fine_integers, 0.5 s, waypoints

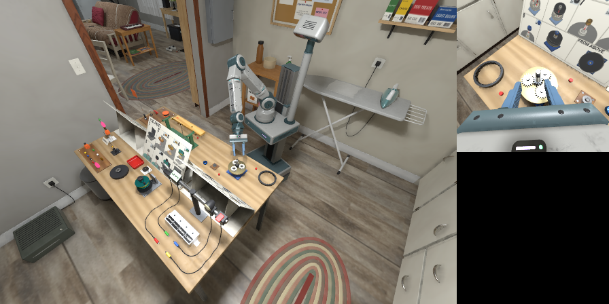R 518 276 949, 36 64 -68, 87 -49 1, 45. Base. Camera 1013 924 1811, -38 -58 -72, -84 55 -1
51758,27588,94914,-22105,-12989,-9701,4530,0,0,0

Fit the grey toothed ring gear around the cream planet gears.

45279,36617,94396,-23806,-10498,-10622,3030,7,0,2
